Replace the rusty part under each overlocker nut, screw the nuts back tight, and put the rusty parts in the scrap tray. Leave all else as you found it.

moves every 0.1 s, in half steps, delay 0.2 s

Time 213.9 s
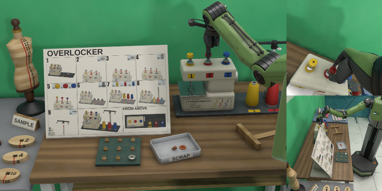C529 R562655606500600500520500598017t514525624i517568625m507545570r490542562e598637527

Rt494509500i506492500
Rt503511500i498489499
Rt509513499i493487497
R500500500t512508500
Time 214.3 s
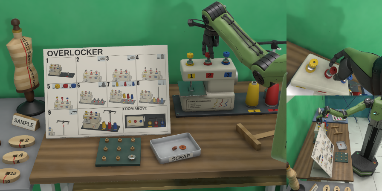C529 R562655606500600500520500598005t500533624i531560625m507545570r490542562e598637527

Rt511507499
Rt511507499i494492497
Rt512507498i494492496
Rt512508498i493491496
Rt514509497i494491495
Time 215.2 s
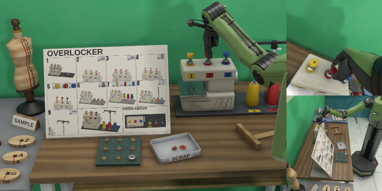C529 R562655606500600500519500598006t505532624i521562625m507545570r490542562e597637527

Rt509506498i498494498
Rt509498500i498502500
Rt509495500i497506500
hold
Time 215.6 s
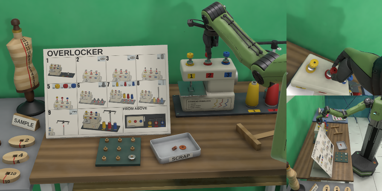C529 R561655607500600500519500598009t508529624i517563625m507545570r490542562e597636527

hold
Rt499499501i500501500
Ri501500500
Rt500501500i501500500
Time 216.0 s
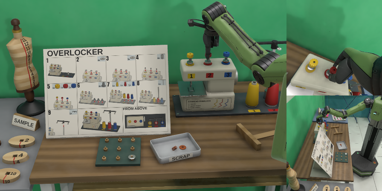C529 R562655606500600500520500598017t517525624i515568625m507545570r490542562e598637527

Rt499500500m499499503r500499502
Rm499499504r500498504
Rt499498500i499502500
R500490500t499496500i499504500
R500478500500498500500t500497500m500500501r500500501
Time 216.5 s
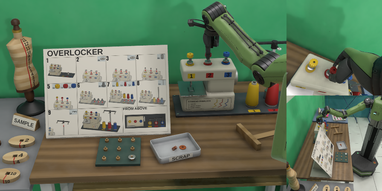C529 R562655606500600500520500598016t515525624i516568625m506544572r490541564e598637527

R506466500500500500500i500502500
R516460499500504500500
R540464500500514500500
R566476500500528500500
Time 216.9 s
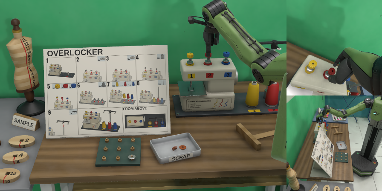C529 R562651606500600500519500598021t515522624i515572626m506544574r490540566e597635528

R576492500500534500500
R570504500500532500500
R548510499500522500500
R524512497500512500500
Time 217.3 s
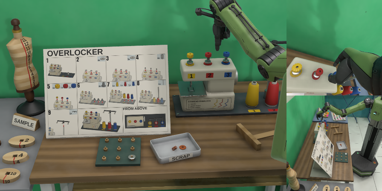C529 R573646606500600500535500594021t515522624i515572626m506544574r490540566e603633530

R508508498500506500500
R502504498
hold
hold
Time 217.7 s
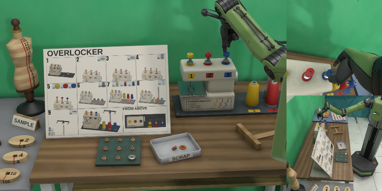C529 R580648606500600500545500589021t515522624i515572626m506544574r490540566e607633530

hold
R500510500t500501500i500499500
R500520500
R500526500500502500500
R500526500
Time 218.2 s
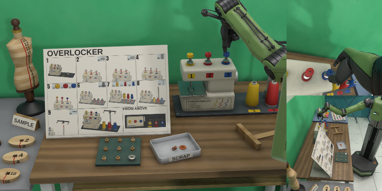C529 R580649606500600500546500589021t515522624i515572626m506544574r490540566e607634530

R500520500500502500500
R498514500
hold
hold
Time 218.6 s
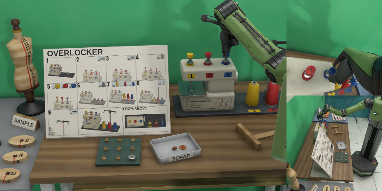C529 R580654606500600500547500588020t515523624i515571626m506544574r490540566e608636529

hold
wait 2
R507498480500508500500t500503499i500496499
R510498469500514500500t500508499i500492499m500500498r500500498
R487498483500498500500t500502500i500497500m500499500r499500500
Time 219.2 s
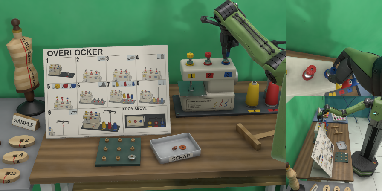C529 R580655607500600500547500588020t515523624i515571626m506544574r490540566e608636528

R461498512498476500500t500505499i501494499m500500499r500500499
R470498538500476500500t500497501i501498500m500500501r500500501
R499502546500490500500m500500501
R537500522500512500500i500499500
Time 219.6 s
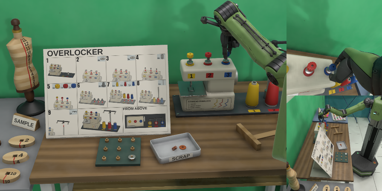C529 R579654604500600500546500589016t515527624i514574626m506543573r490540565e607637528

R553498491500528500500
R532498462500524500500i499500500
R497500454502510500500t495506499
R459502476500486500500t498504499
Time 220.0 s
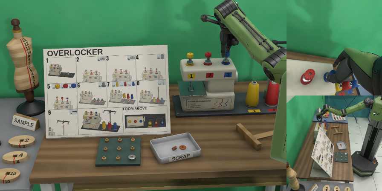C529 R582654608500600500549500587022t519519626i515569625m506543574r490540566e608635529

R445502509500472500500t499501500
R470498538500476500500t501500500
R505500546500490500500i502493499
R541498524500512500500
